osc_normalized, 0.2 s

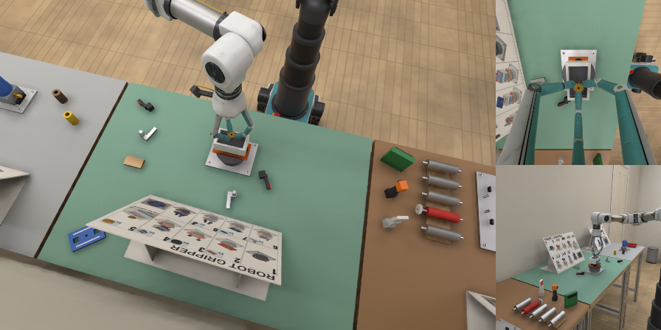R 546 -133 145, 0 0 -100, -88 47 0, 16, tips 0 -13 200, 13 8 199, -13 7 199. Base. Camera 924 12 875, -38 -9 -92, -29 96 2

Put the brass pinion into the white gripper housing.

[0.006, -0.007, -0.020, 0.000, 0.000, 0.000, 0.99, 0.000, 0.000, 0.000, 0.000, 0.000, 0.000, 0.000, 0.000, 0.000, 0.000, 0.000, 0.000]
